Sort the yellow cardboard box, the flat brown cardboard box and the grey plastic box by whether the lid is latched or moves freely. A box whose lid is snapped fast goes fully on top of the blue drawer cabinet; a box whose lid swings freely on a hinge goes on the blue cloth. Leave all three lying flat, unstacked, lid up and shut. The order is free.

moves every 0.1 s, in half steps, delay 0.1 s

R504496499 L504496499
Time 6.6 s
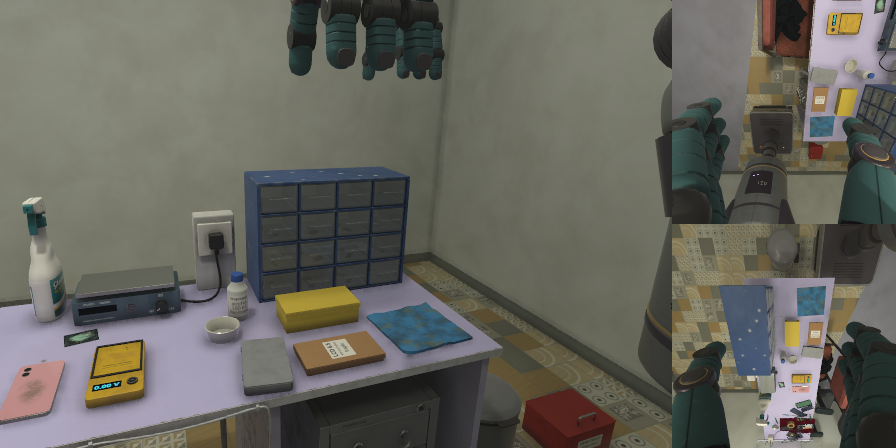C517 R530487513499600501536501407202t500381732i537616735m500616735r463616735e633358497 L498490380500600500464500593202t500620732i537383734m500383734r463383734e608385366

R501504494t500505500i500495500m500495500r500495500
R496518487
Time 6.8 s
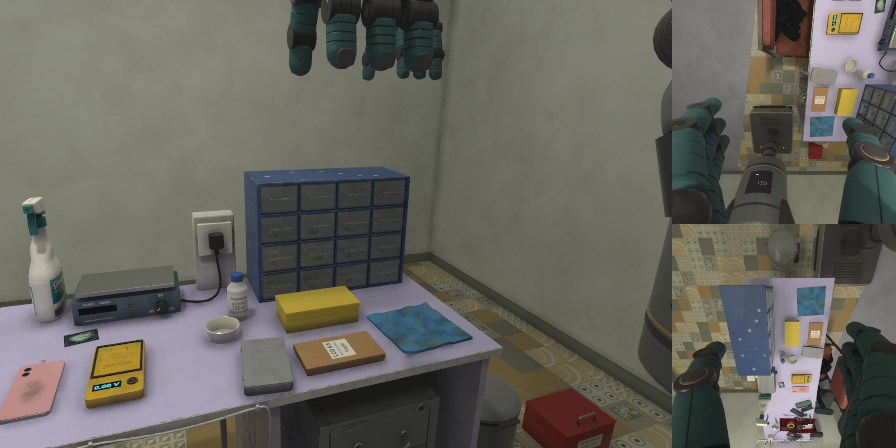C517 R530487513500600501536501407202t500381732i537616735m500616735r463616735e633358497 L498490380501600500464500593202t500620732i537383734m500383734r463383734e608385366

R486542475500506500500i500496500m500496500r500496500
R474566461500514500500t500499500i500501500m500501500r500501500
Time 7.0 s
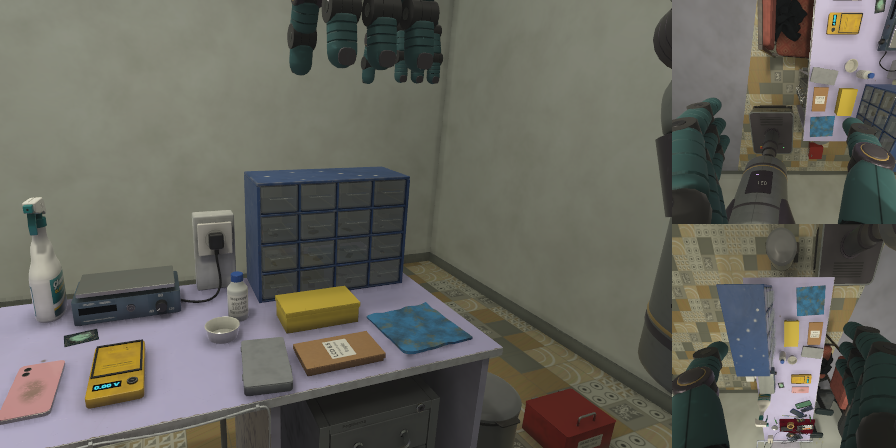C517 R529490512500600500535501406198t500386732i537611735m500611735r463611735e632359497 L498490380500600500464500593202t500620732i537383734m500383734r463383734e608385366

R467584452500524500500t500504502i500498501m500498501r500498501
R466590448502532502500t500501500i500498500m500498500r500498500
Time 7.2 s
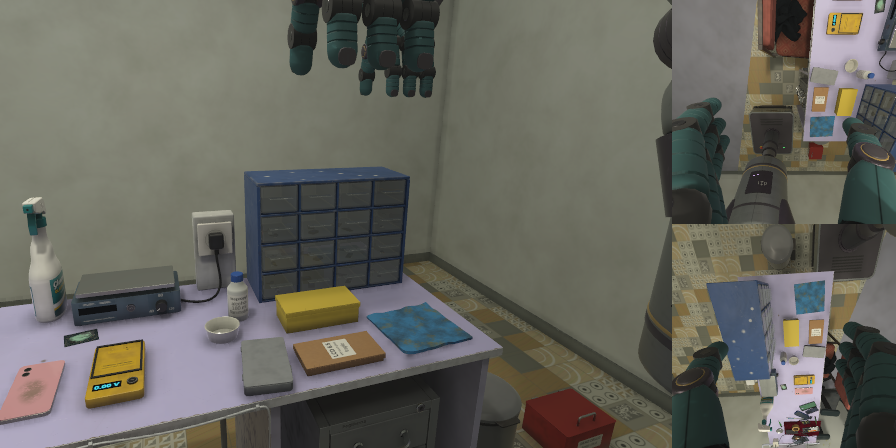C517 R526498507500600500529500404199t500385732i537612735m500612735r463612735e627360497 L498490380500600500464500593202t500620732i537383734m500383734r463383734e608385366

R468590448502538502500t500504501i500498500m500498500r500498500
R469586451500538502500t500509502i500496501m500496501r500496501
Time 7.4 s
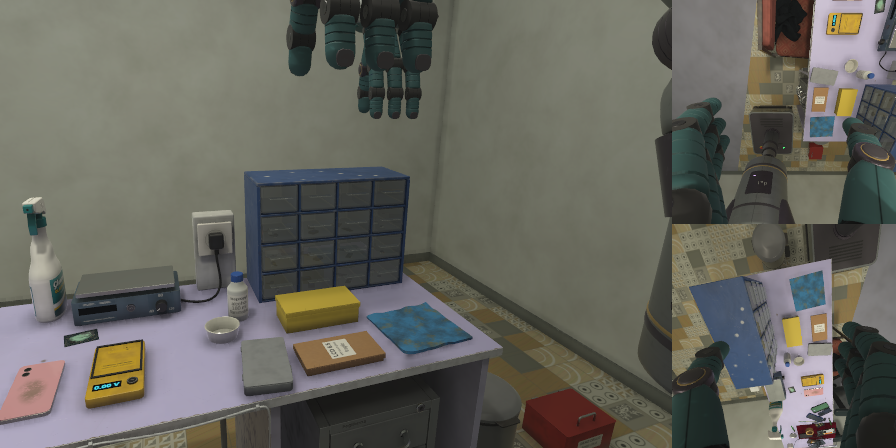C517 R521508502501600501516501401194t500387733i537610735m500610735r463610735e619363498 L498490380500600500464501593202t500620732i537383734m500383734r463383734e608385366

R469582454499538504500t500500499i500500499m500500499r500500499
R468580460499538504500t500502500i500499500m500499500r500499500
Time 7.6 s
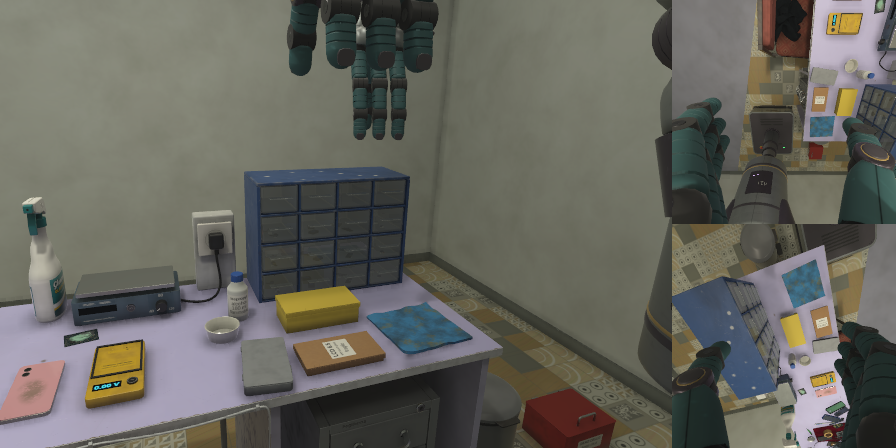C517 R519515499501600501505501400192t500389733i537609735m500609735r463609735e611366498 L498490380500600500464500593202t500620732i537383734m500383734r463383734e608385366

R468580462499538504500t500505501i500497501m500497501r500497501
R467578464499538504500t500497499i500501500m500501500r500501500
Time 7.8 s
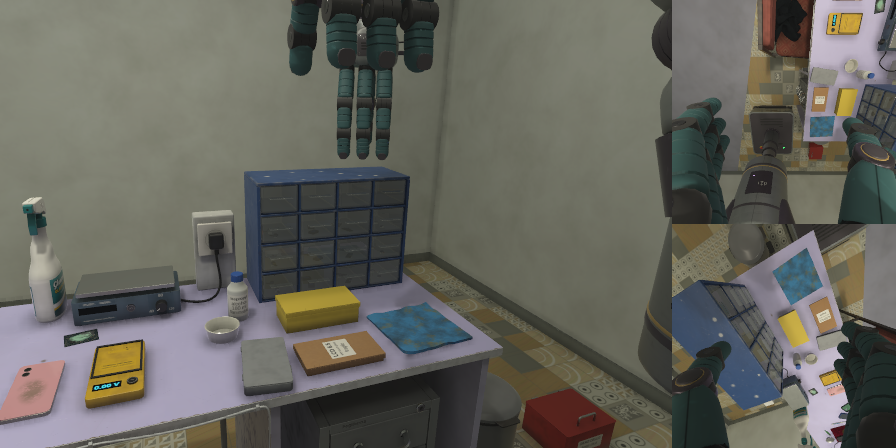C517 R514527494501600501487501401190t500391733i537608735m500608735r463608735e604370497 L498490380500600500464500593202t500620732i537383734m500383734r463383734e608385366

R467578468499538504500i500502499m500502499r500502499
R466578472499538504500
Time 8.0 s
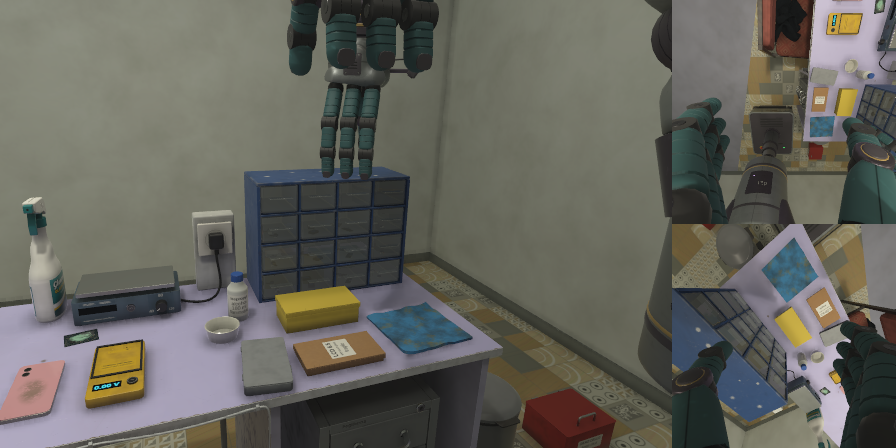C517 R510535490501600501473501404188t500392734i537608736m500608736r463608736e596374495 L498490380500600500464500593202t500620732i537383734m500383734r463383734e608385366

R467580478500538502500
R464578482499538504500t500499499
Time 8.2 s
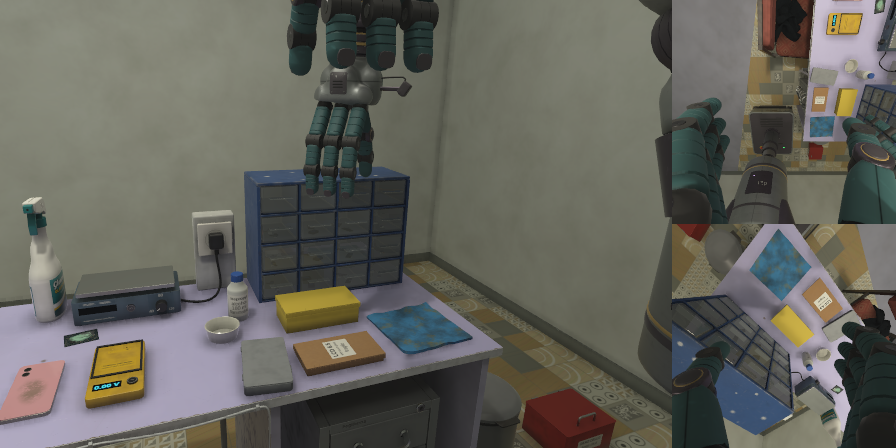C517 R506544487501600501459501409193t500388733i537609735m500609735r463609735e589379494 L498490380500600500464500593202t500620732i537383734m500383734r463383734e608385366

R464580486501538504500
R465582488501538504500
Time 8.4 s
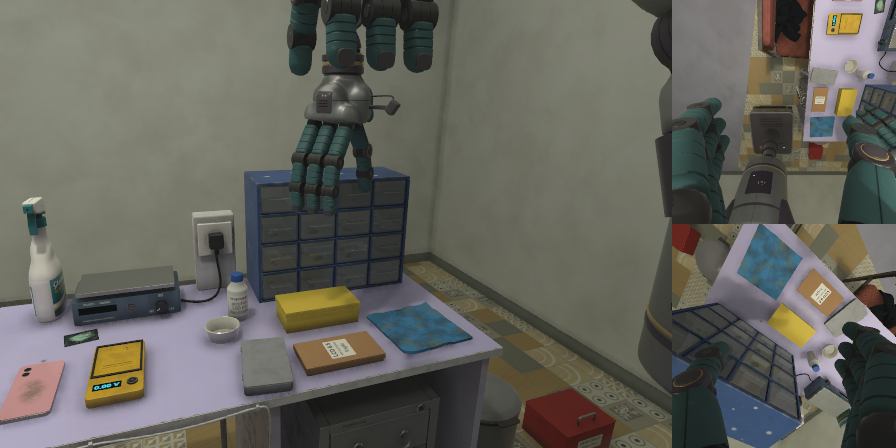C517 R502553486501600500446501416193t500388732i537610734m500610734r463610734e581384491 L498490380500600500464500593202t500620732i537383734m500383734r463383734e609385366

R469586491499538504500
R473590492499538504500
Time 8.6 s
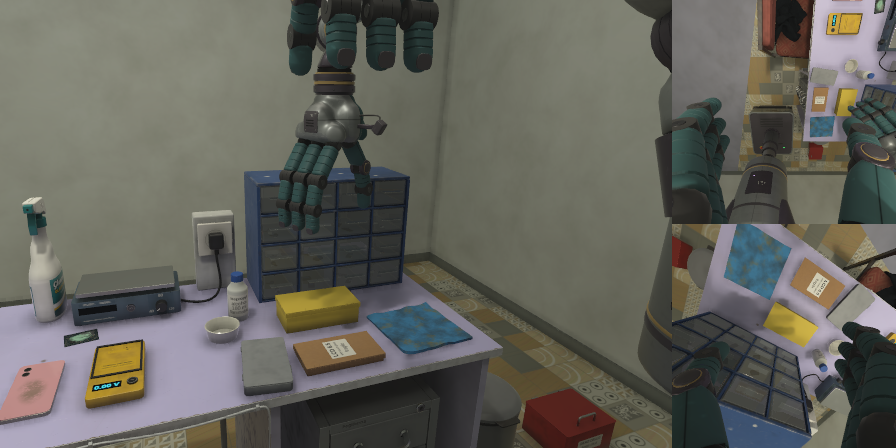C517 R499562485502600500435501424194t500388732i537610734m500610734r463610734e574390489 L498490380500600500464500593202t500620732i537383734m500383734r463383734e609385366

R478594497501538504500
R483598495501538504500
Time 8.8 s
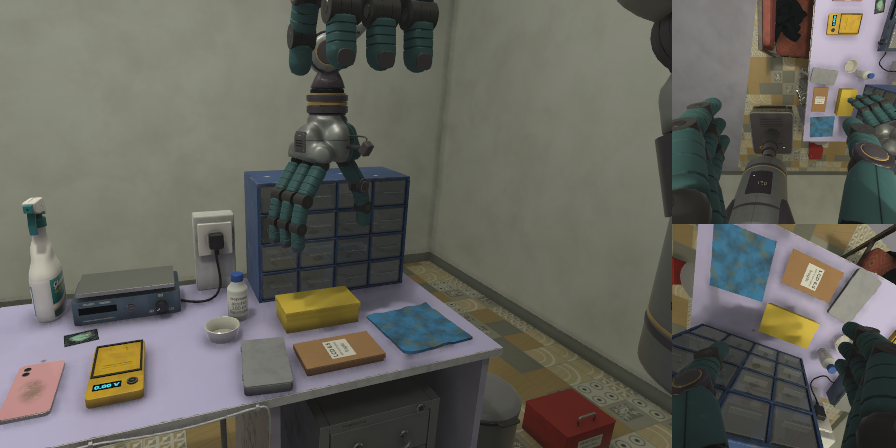C517 R495572484502600500425501434194t500388732i537610734m500610734r463610734e567397487 L498490380500600500464500593202t500620732i537383734m500383734r463383734e609385366

R488602498501538504500
R492604497501536504500
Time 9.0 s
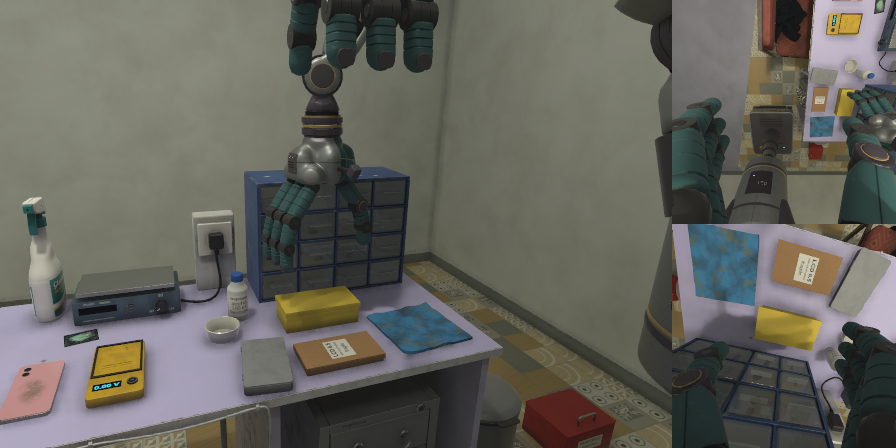C517 R494583483502600500416502446194t500388732i537610734m500610734r463610734e561404484 L498490380500600500464500593202t500620732i537383734m500383734r463383734e609385366

R496596499501528504500
R500580500501520506500
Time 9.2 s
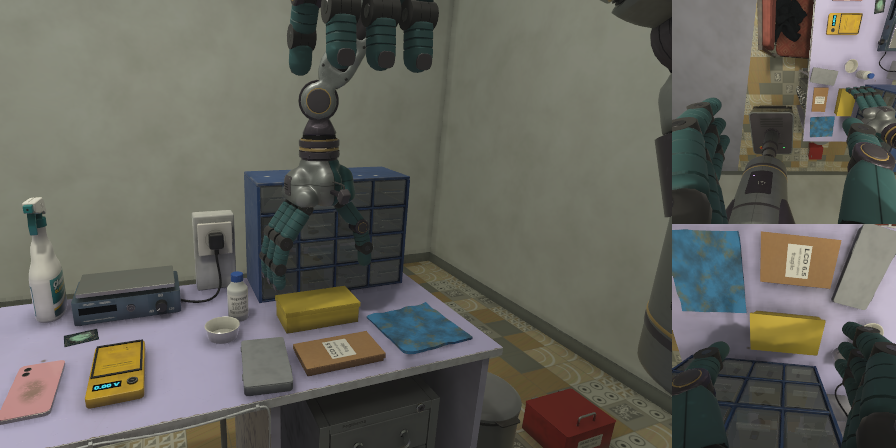C517 R493594483502600500410502457194t500388732i537610734m500610734r463610734e555413482 L498490380500600500464500593202t500620732i537383734m500383734r463383734e609385366

R502556502499510506500
R504532501499504504500
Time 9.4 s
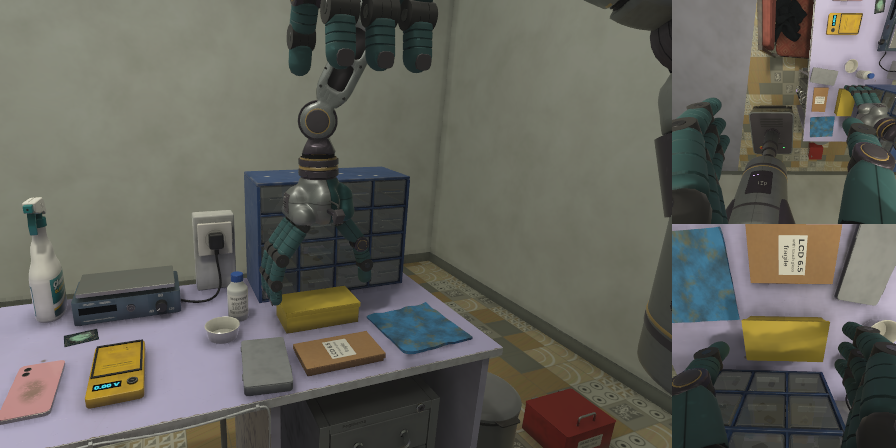C517 R492603483502600500407502463194t500388732i537610734m500610734r463610734e552420481 L498490380500600500464500593202t500620732i537383734m500383734r463383734e609385366

R502514500
hold
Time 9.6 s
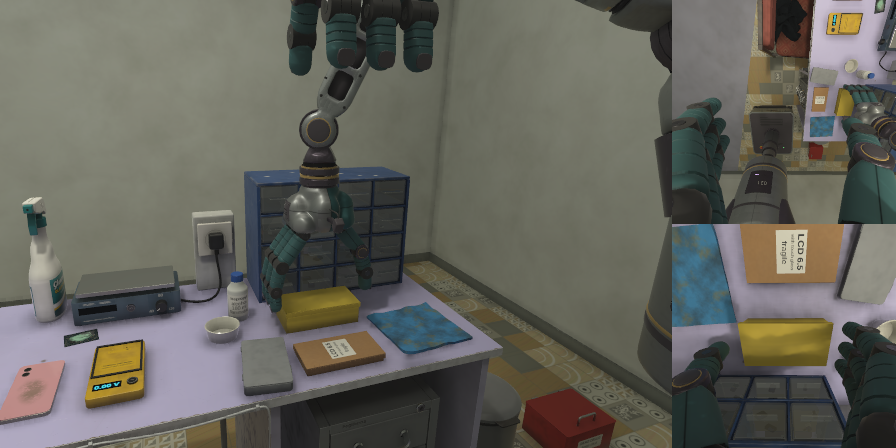C517 R492606483501600500407501464194t500388732i537610734m500610734r463610734e550423481 L498490380500600500464500593202t500620732i537383734m500383734r463383734e609385366

hold
hold
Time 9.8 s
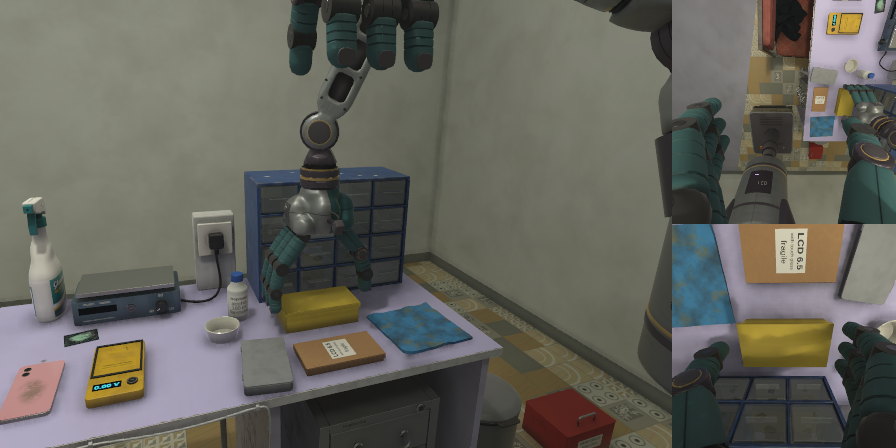C517 R492606483501600500407501464194t500388732i537610734m500610734r463610734e550424481 L498490380501600500464500593202t500620732i537383734m500383734r463383734e609385366

hold
hold
R504494501
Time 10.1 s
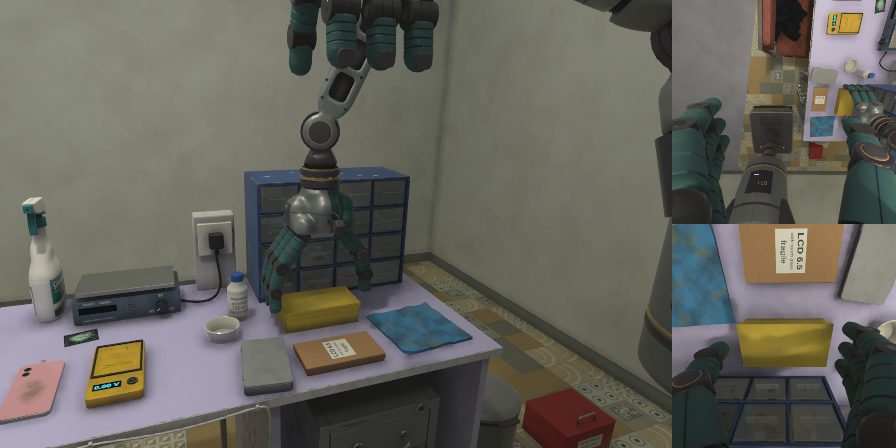C517 R492606483500600500407500464194t500388732i537610734m500610734r463610734e550423481 L498490380501600500464500593202t500620732i537383734m500383734r463383734e608385366

R504492499
hold
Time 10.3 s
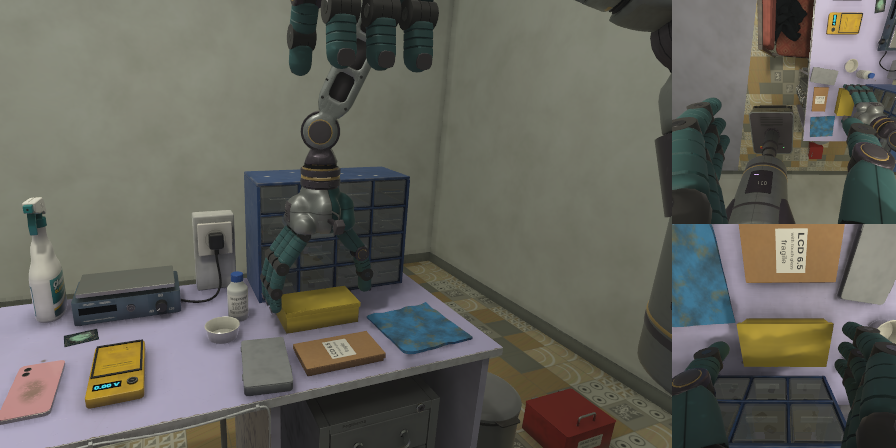C517 R492606483500600500407500464194t500388732i537610734m500610734r463610734e550423481 L498490380501600500464501593202t500620732i537383734m500383734r463383734e608385366

R502494498
hold
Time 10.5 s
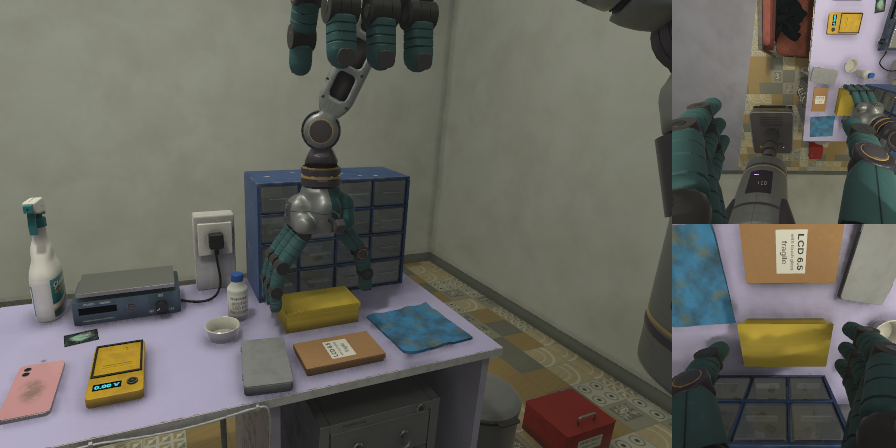C517 R493606483500600500407500464194t500388732i537610734m500610734r463610734e550423481 L498490380501600500464501593202t500620732i537383734m500383734r463383734e608385366

hold
R497508506
R494524511t500503500i500497500m500497500r500497500
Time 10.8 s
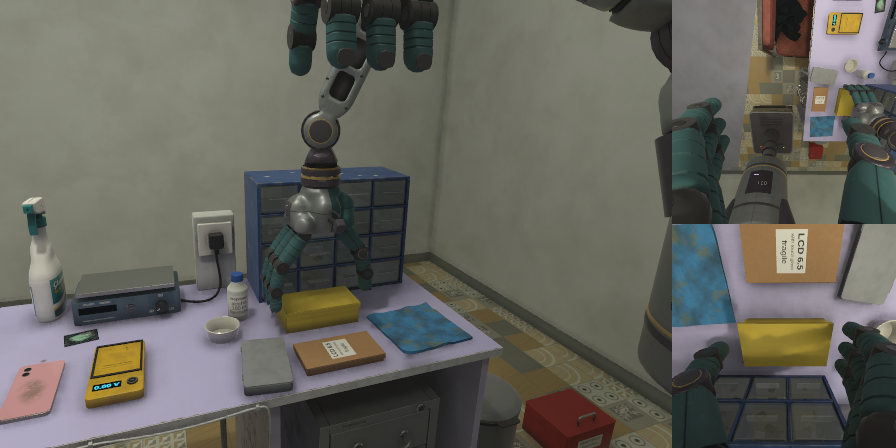C517 R492606483500600500407500464194t500388732i537610734m500610734r463610734e550423481 L498490380501600500464501593202t500620732i537383734m500383734r463383734e608385366

R496544510t500502501i500499501m500499501r500499501
R500552502500500502500t500505502i500497501m500497501r500497501
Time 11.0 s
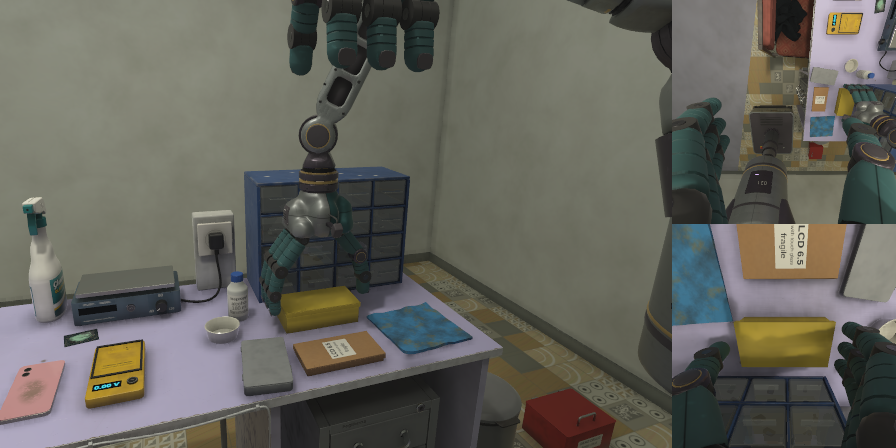C517 R492610485501600500407501463191t500389732i537608735m500608735r463608735e549426482 L498490380500600500464500593202t500620732i537383734m500383734r463383734e608385366

R502540498t500504500i500495500m500495500r500495500
R502522498t500509499i500490499m500490499r500490499
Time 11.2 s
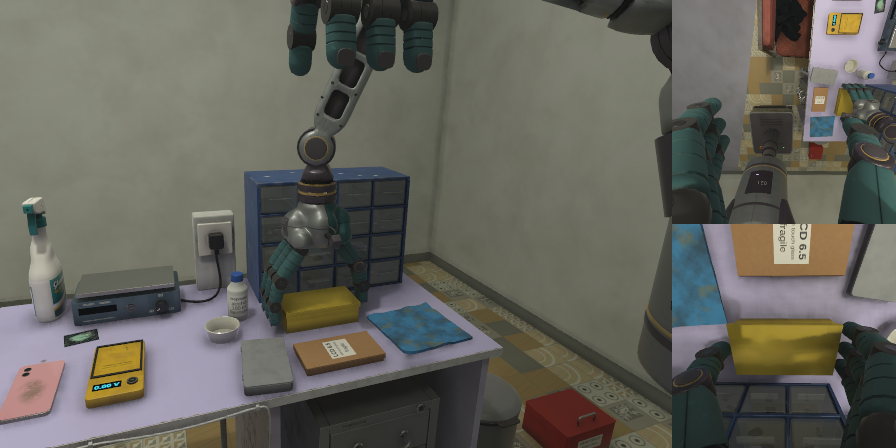C517 R491614485501600500407501463190t500390733i537608735m500608735r463608735e547431482 L498490380500600500464500593202t500620732i537383734m500383734r463383734e608385366

R502506498t500509499i500490499m500490499r500490499
Rt500508500i500489500m500489500r500489500
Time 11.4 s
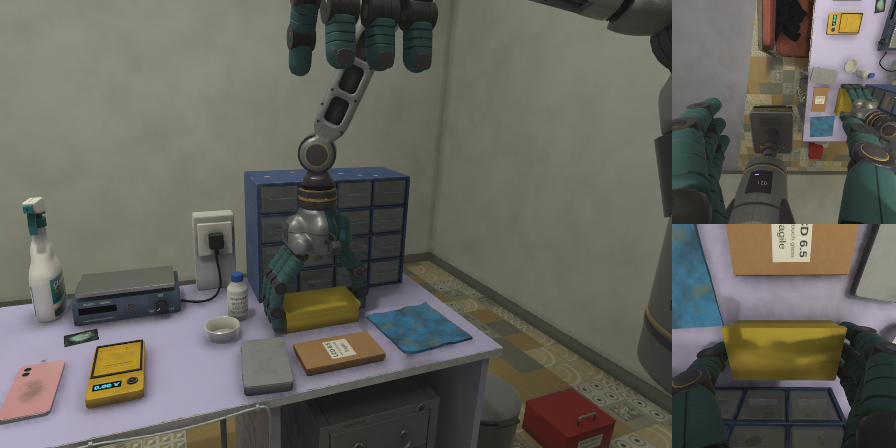C517 R491618485501600500407501463176t500396732i537600735m500600735r463600735e547433482 L498490380501600500464501593202t500620732i537383734m500383734r463383734e608385366

Rt500506500i500495500m500495500r500495500
Rt500497500i500499500m500499500r500499500
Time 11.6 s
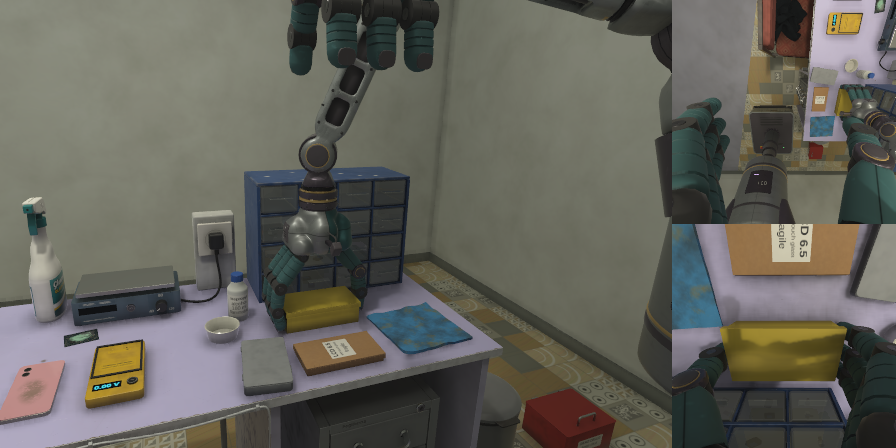C517 R491618485500600500407500464168t500399732i537595734m500595734r463595734e547434482 L498490380501600500464500593202t500620732i537383734m500383734r463383734e609385366

Rt500500501i500499500m500499500r500499500
Rt500505502i500496501m500496501r500496501
Rt500510503i500495501m500495501r500495501
hold
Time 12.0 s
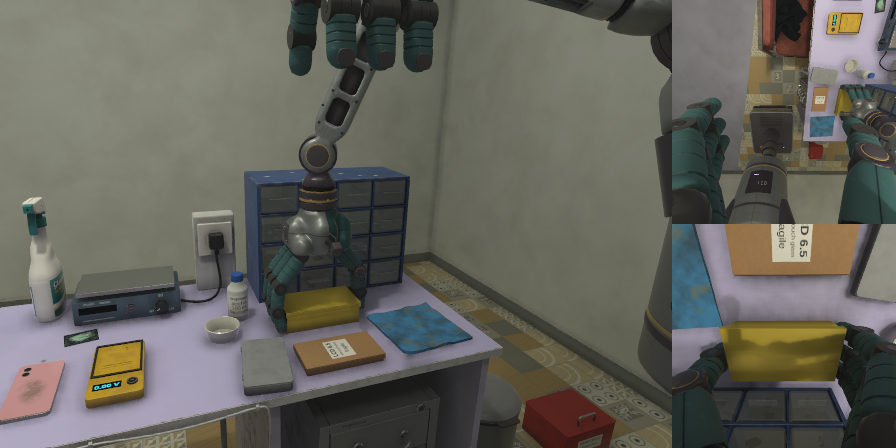C517 R491618485500600500407500464169t500398733i537595734m500595734r463595735e547434482 L498490380501600500464501593202t500620732i537383734m500383734r463383734e608385366

Rt500512502i500492501m500492501r500492501
hold
Ri500491501
R502490498
R502476498m500492501r500492501
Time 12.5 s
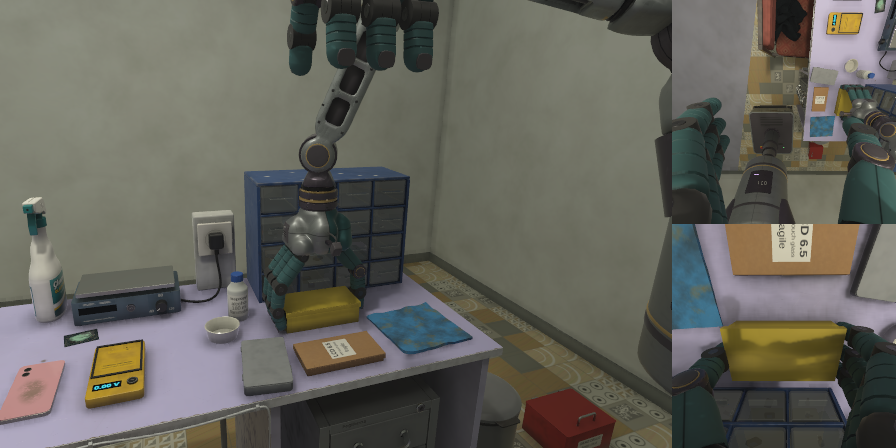C517 R491618485500600500407500463167t500399733i537595734m500595734r463595734e547434482 L498490380501600500464501593202t500620732i537383734m500383734r463383734e608385366

R502454500
R504422501
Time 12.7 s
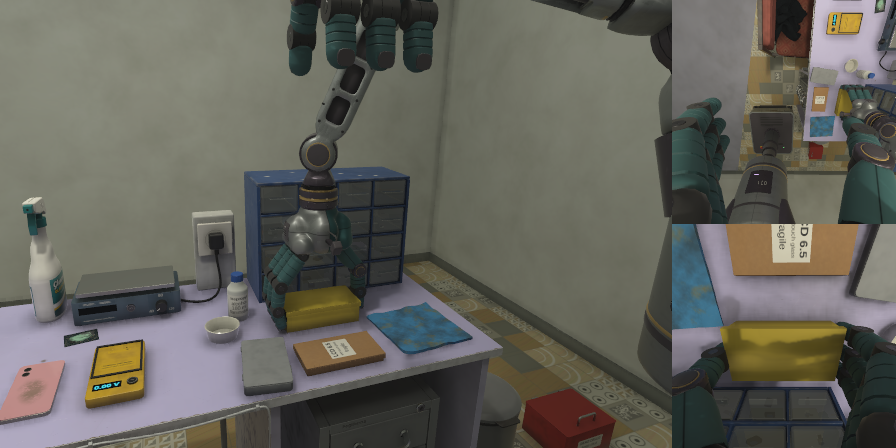C517 R491617485500600500407500464167t500399733i537595734m500595734r463595734e547432482 L498490380501600500464501593202t500620732i537383734m500383734r463383734e608385366

R508396501
R510382504500500498500
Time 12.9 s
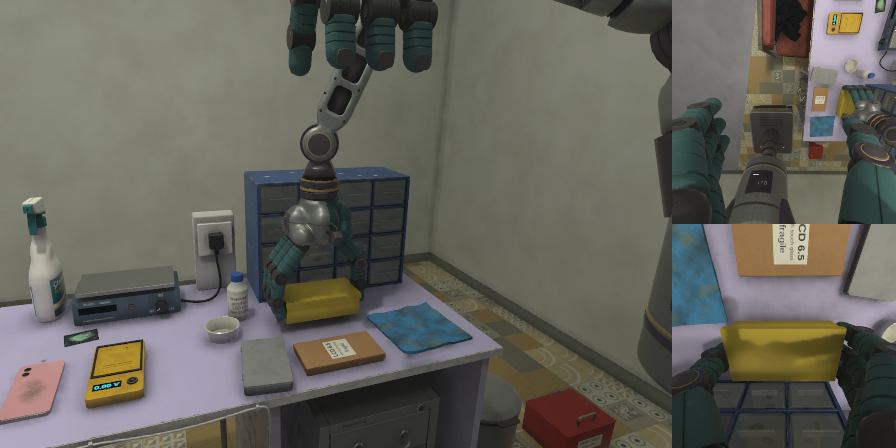C517 R491610485499600500407499463167t500399732i537595734m500595734r463595734e549426482 L498490380501600500464501593202t500620732i537383734m500383734r463383734e608385366

R515382506
R519382509
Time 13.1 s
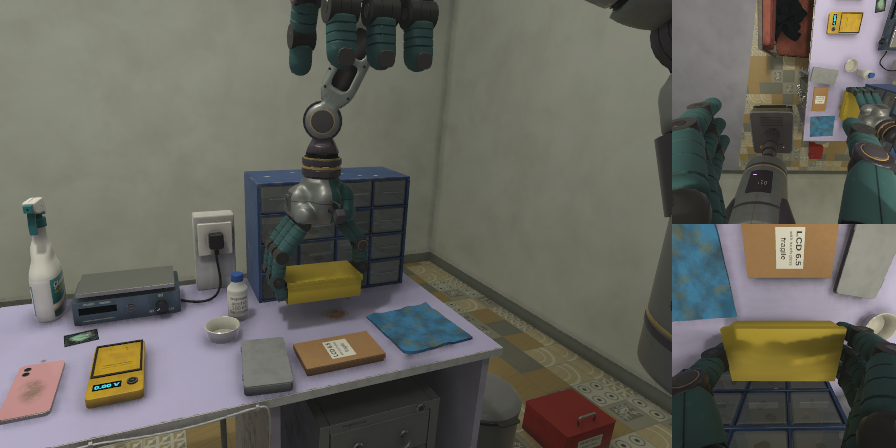C517 R492598486499600500407499463167t500399732i537595734m500595734r463595734e554417482 L498490380501600500464501593202t500620732i537383734m500383734r463383734e608385366

R522382512
R526382514
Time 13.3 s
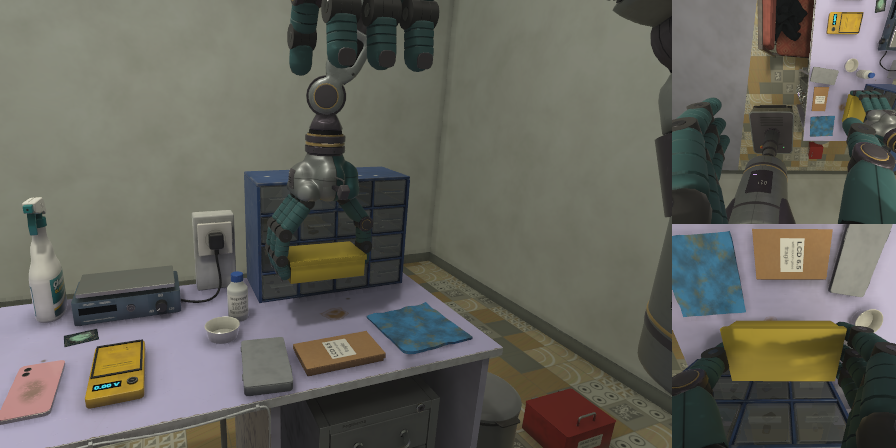C517 R494586486498600500407499463167t500399732i537595734m500595734r463595734e559407483 L498490380501600500464501593202t500620732i537383734m500383734r463383734e608385366

R530384515
R532386517
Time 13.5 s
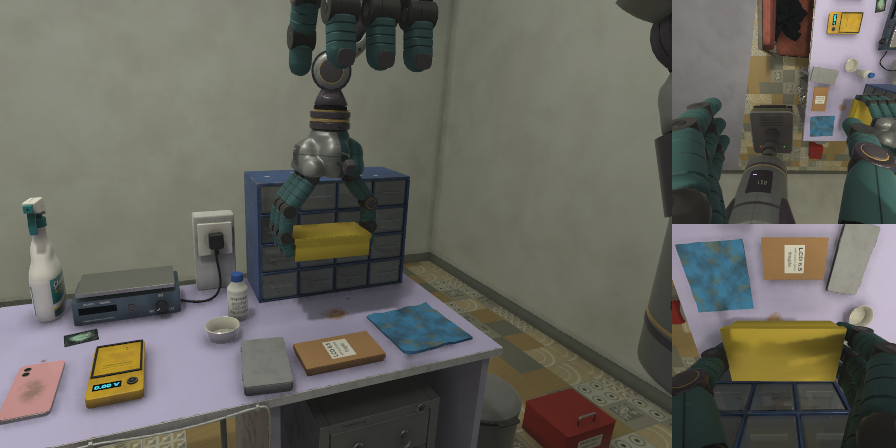C517 R496575488498600500407498463167t500399732i537595734m500595734r463595734e565398484 L498490380501600500464501593202t500620732i537383734m500383734r463383734e608385366

R533388522
R536390530
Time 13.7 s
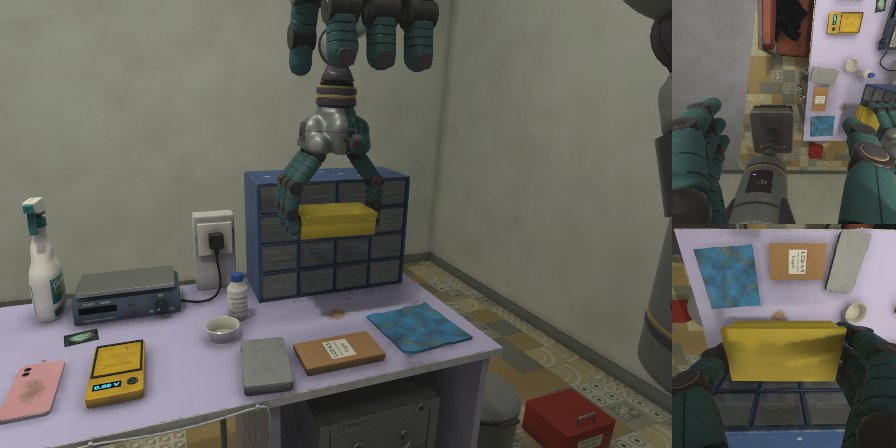C517 R499563490498600500407498464167t500399732i537595734m500595734r463595734e573390486 L498490380501600500464501593202t500620732i537383734m500383734r463383734e608385366

R536394542
R537404559
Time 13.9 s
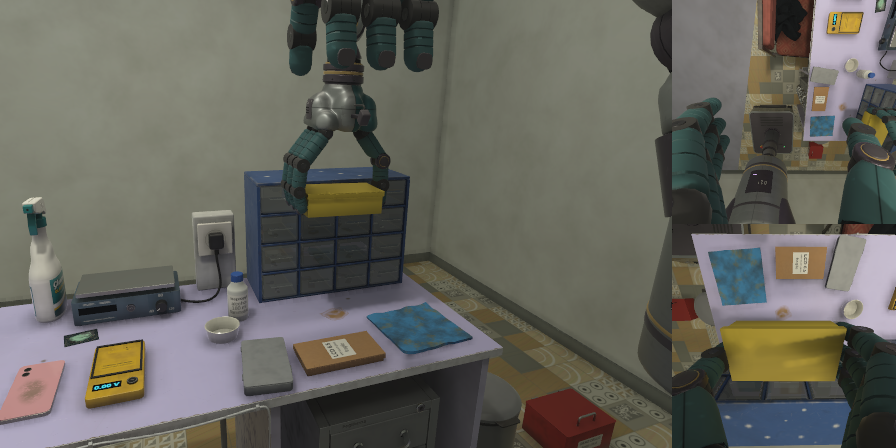C517 R503552492498600500407498463167t500399732i537595734m500595734r463595734e581383488 L498490380501600500464501593202t500620732i537383734m500383734r463383734e608385366

R535416574
R532434590
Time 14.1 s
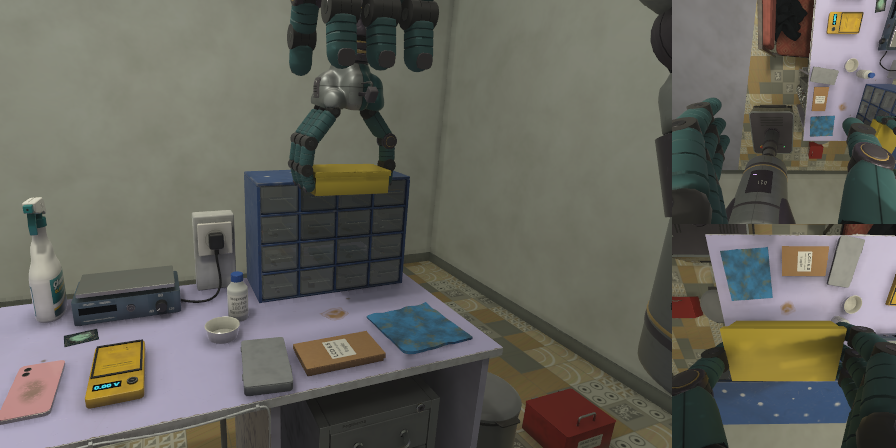C517 R506542498498600500407498463167t500399732i537595734m500595734r463595734e588377490 L498490380501600500464501593202t500620732i537383734m500383734r463383734e608385366

R528452600
R525472609
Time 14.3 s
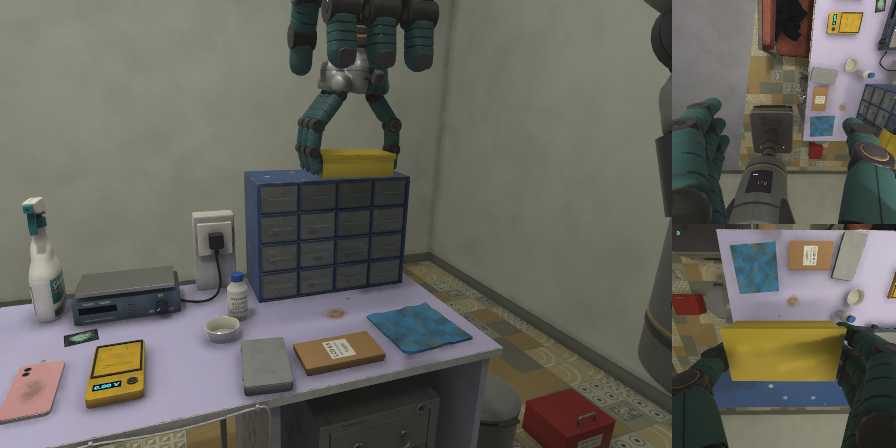C517 R509535507499600500407499463167t500399732i537595734m500595734r463595734e594375494 L498490380501600500464501593202t500620732i537383734m500383734r463383734e608385366

R520486613
R519498610
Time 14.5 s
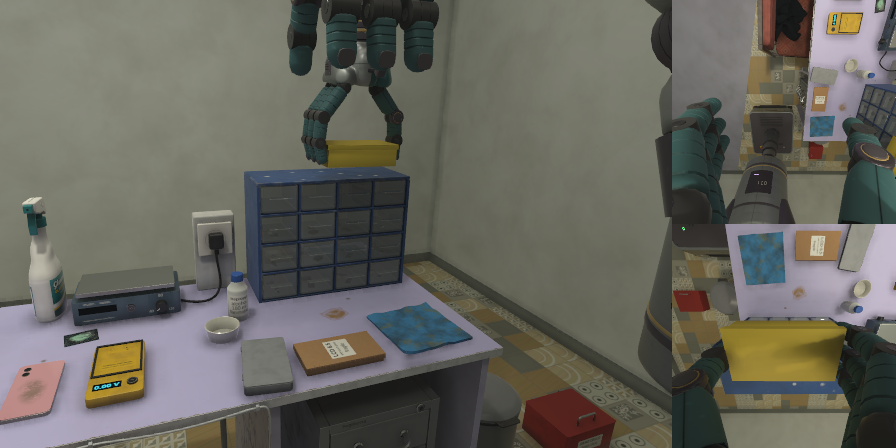C517 R512532518500600500407499463167t500399732i537595734m500595734r463595734e597374497 L498490380501600500464501593202t500620732i537383734m500383734r463383734e608385366

R518508602
R518518588
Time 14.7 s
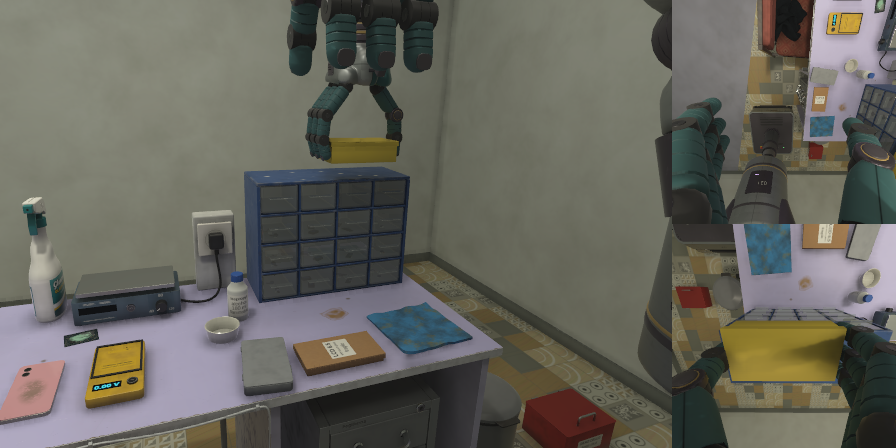C517 R513532530500600499407500463167t500399732i537595734m500595734r463595734e596376501 L498490380501600500464500593202t500620732i537383734m500383734r463383734e608385366

R515528569
R509536542
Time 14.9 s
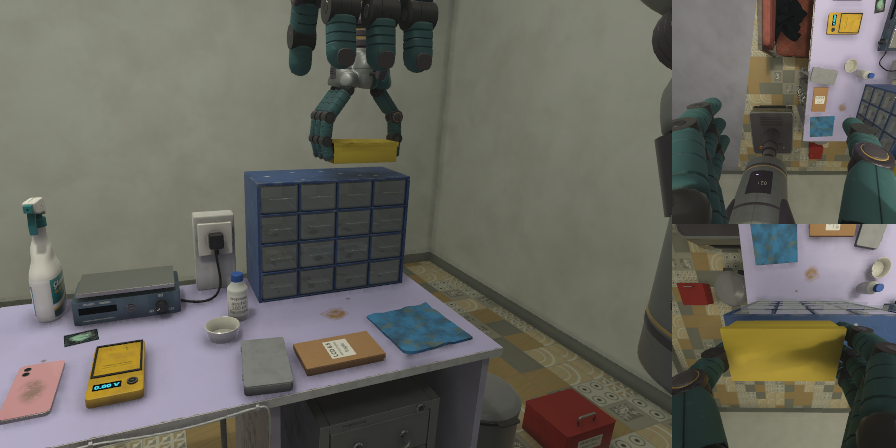C517 R515535540501600499407500463167t500399732i537595734m500595734r463595734e595379504 L498490380501600500464500593202t500620732i537383734m500383734r463383734e608385366

R507534519
R503524505
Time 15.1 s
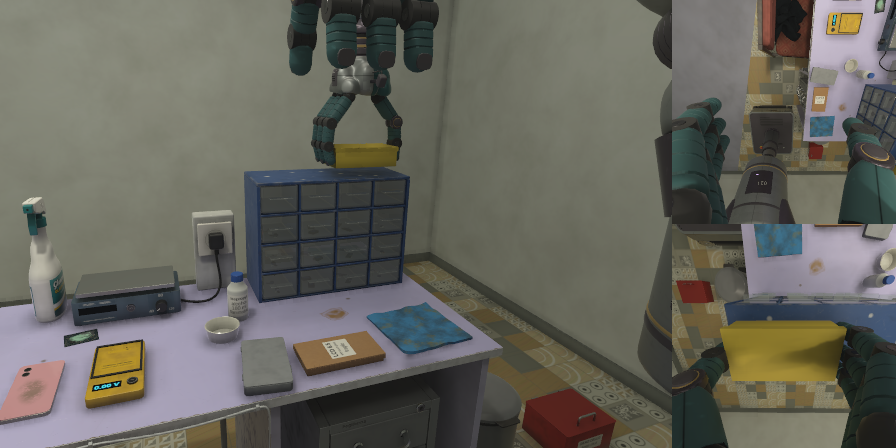C517 R516539545501600499407500463167t500399732i537595734m500595734r463595734e593381506 L498490380500600500464500593202t500620732i537383734m500383734r463383734e608385366

R502512498
R505500497502500502500
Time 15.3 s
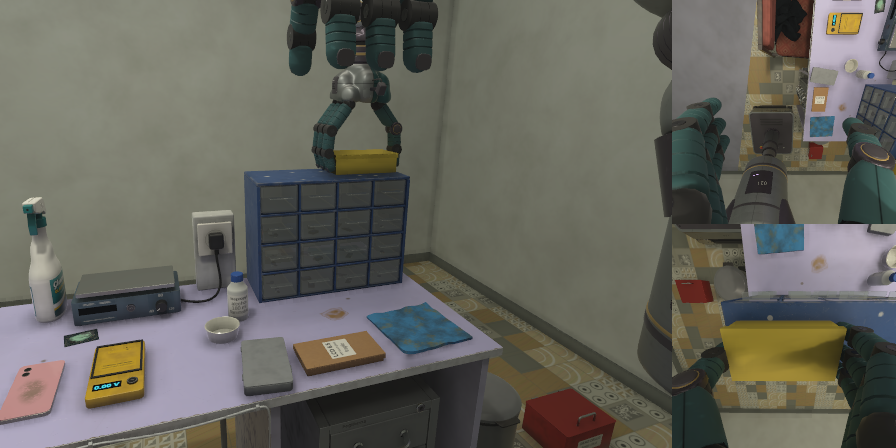C517 R516542546501600499407501464167t500399732i537595734m500595734r463595734e592383507 L498490380501600500464500593202t500620732i537383734m500383734r463383734e608385366

R505496497
hold
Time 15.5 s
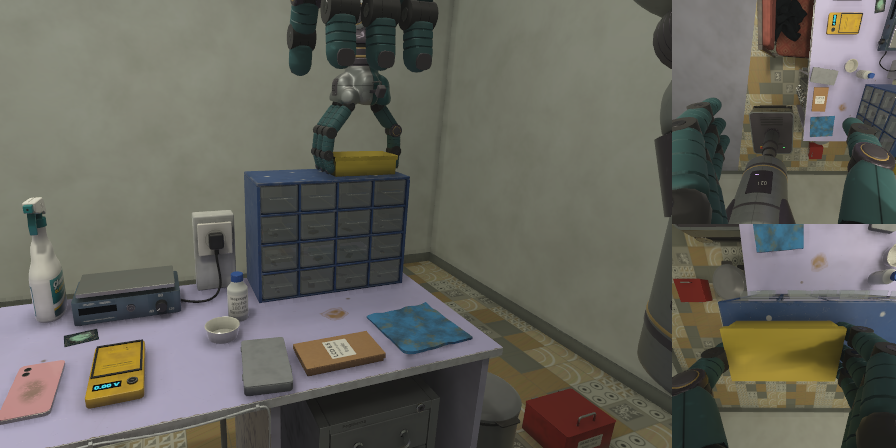C517 R516543546500600500407500464167t500399732i537595734m500595734r463594734e592383507 L498490380501600500464500593202t500620732i537383734m500383734r463383734e608385366

hold
Rt500507502i500495501m500495501r500495501
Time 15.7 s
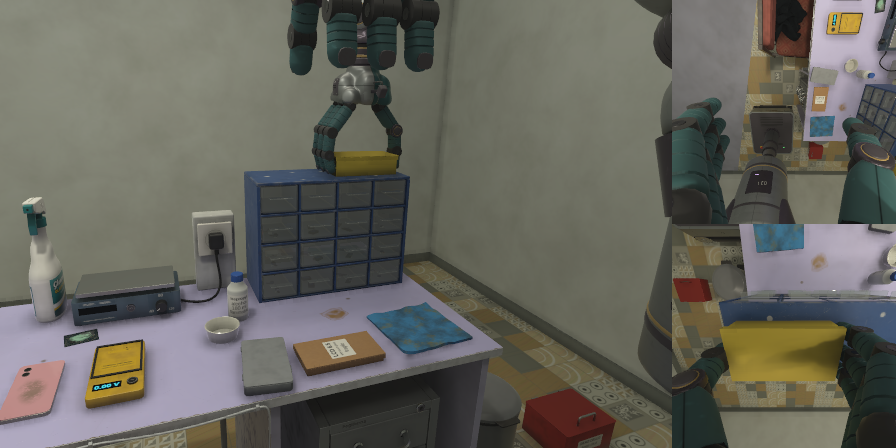C517 R516543546500600500407500464167t500399732i537595734m500595734r463594734e592383507 L498490380501600500464500593202t500620732i537383734m500383734r463383734e608385366

Rt500502500i500499500m500499500r500499500
R502494498t500499500i500501500m500501500r500501500
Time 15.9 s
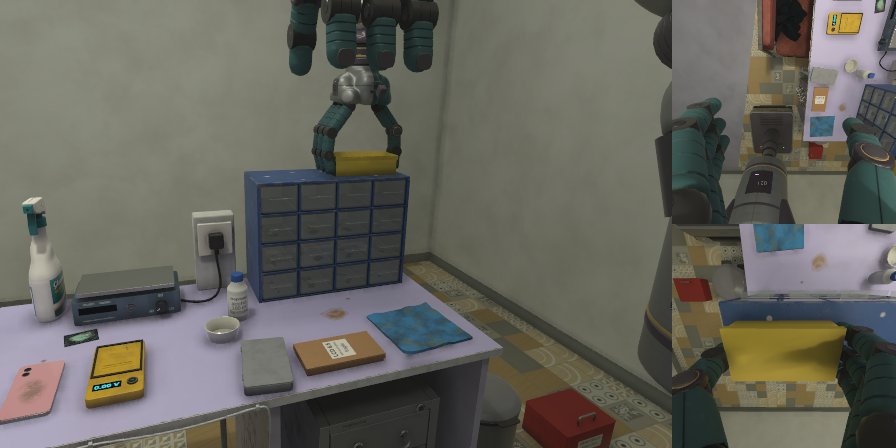C517 R516543546500600500407500464169t500398732i537595734m500595734r463595734e592383507 L498490380501600500464501593202t500620732i537383734m500383734r463383734e608385366

R502492498
R502490498i500501500m500501500r500501500
R504488499i500499500m500499500r500499500
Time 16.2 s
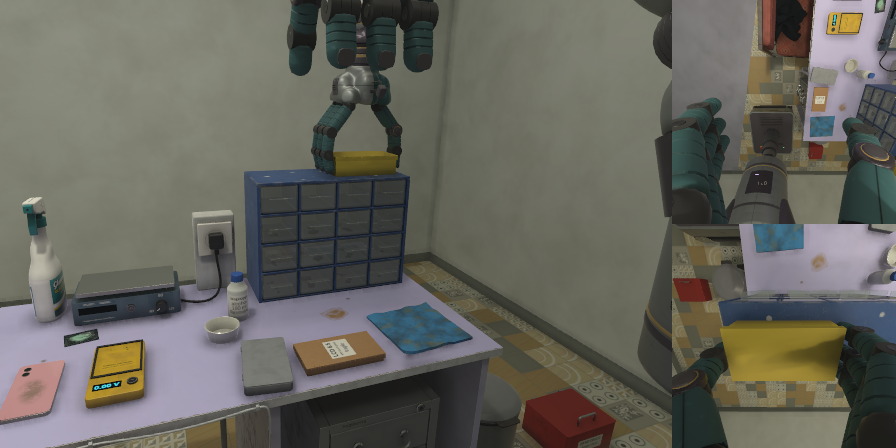C517 R516543546500600500407500464171t500397732i537596734m500596734r463596734e592383507 L498490380501600500464501593202t500620732i537383734m500383734r463383734e608385366

R504476499t500497500i500504500m500504500r500504500
R503460494t500492500i500508500m500508500r500508500
